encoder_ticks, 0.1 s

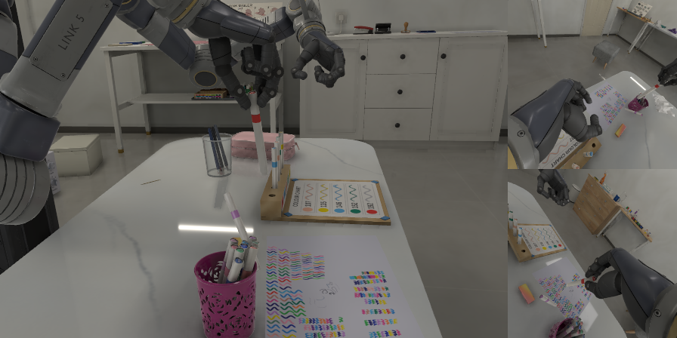R joints 52 41 -45 121 53 -95 -1, 452 -180 303, 14 12 -98, 85 50 18, 4, tips 15 37 124, 23 55 125, 6 57 125, -10 43 56, -22 42 51. L joints 44 54 -53 80 89 -80 16, 523 113 283, -38 -67 -63, -91 40 12, 14, tips 17 -27 106, 17 -67 107, 6 -43 74, -10 -40 66, -22 -38 59. Torso joints 378. Base. Camera 549 -766 404, -16 93 -33, 99 15 -3
2639,2516,1539,3423,2652,970,2032,4,15,37,124,23,55,125,6,57,125,-10,43,56,-22,42,51,2551,2658,1447,2959,3062,1140,2225,14,17,-27,106,17,-67,107,6,-43,74,-10,-40,66,-22,-38,59,378,0,0,2048

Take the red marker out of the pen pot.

2548,2535,1543,3433,2598,993,2169,0,15,44,121,23,53,124,6,53,123,-10,43,55,-21,42,51,2552,2659,1447,2960,3062,1139,2225,14,17,-26,107,17,-67,107,6,-44,73,-10,-40,66,-21,-38,59,378,0,0,2048
